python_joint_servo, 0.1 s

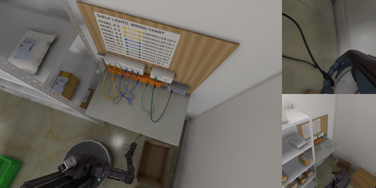R joints 24 88 -80 109 -26 -30 74, 357 -430 134, 24 -47 -85, 90 45 0, 2, tips 15 28 91, 15 49 92, 6 37 56, -8 34 50, -18 34 45. Torso joints 25. Base. Camera 370 -474 1977, 31 10 -94, 32 -95 1
arm.servo_j([0.416, 1.533, -1.389, 1.910, -0.455, -0.528, 1.291])
arm.gripper.move(0.002)
arm.move_thumb(0.015, 0.028, 0.091)
arm.move_index(0.015, 0.049, 0.092)
arm.move_middle(0.006, 0.037, 0.056)
arm.move_ring(-0.008, 0.034, 0.050)
arm.move_little(-0.018, 0.034, 0.045)
torso.move(0.025)
base.move(0.000, 0.000, 0.000)

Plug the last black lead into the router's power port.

arm.servo_j([0.446, 1.385, -1.405, 1.674, -0.288, -0.317, 1.186])
arm.gripper.move(0.000)
arm.move_thumb(0.016, 0.033, 0.089)
arm.move_index(0.016, 0.045, 0.089)
arm.move_middle(0.006, 0.037, 0.057)
arm.move_ring(-0.008, 0.035, 0.050)
